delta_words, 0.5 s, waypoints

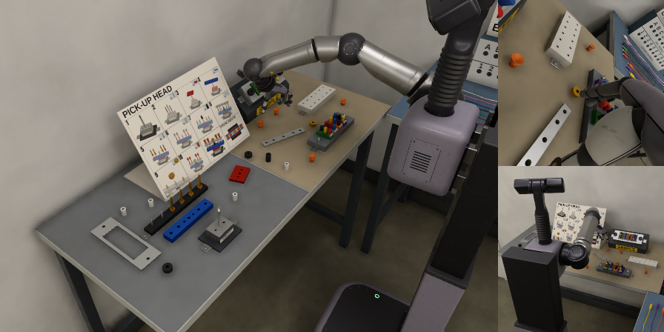R 91 859 1307, 0 100 0, 84 1 54, 81, tips 13 -10 103, 20 89 104, 5 90 105, -8 34 56. Base. Camera 1833, 0 65 76, 100 0 0

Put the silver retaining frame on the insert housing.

R left 2 near 2 tipaway 0t500500500i500500500m500500500r500500500 B525573531
